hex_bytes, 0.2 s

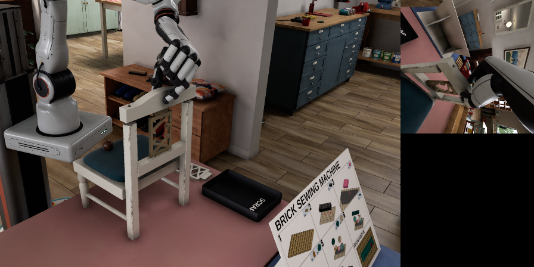R -78 330 899, -39 79 -48, 78 0 -62, 7, tips 22 46 176, 23 85 178, 9 63 90, -14 59 80, -31 59 73. Base. Camera 1460, 2 44 90, 100 -5 0

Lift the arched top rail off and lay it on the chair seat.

7657F47498157FE815FFF800800800800800800800800800800800800800800800800800800
